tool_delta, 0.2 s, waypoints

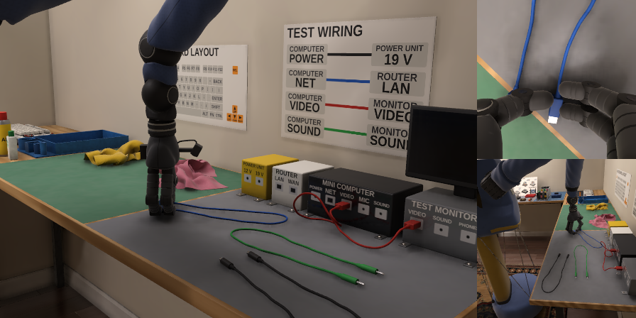R -160 341 1075, 2 100 8, -6 8 -99, 6, tips 0 -15 158, 15 12 159, -15 15 160. Base. Camera 345, 0 20 98, 100 -1 0

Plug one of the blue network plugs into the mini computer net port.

R500500500500500500494t500513493i500490495m500488494 B500500500
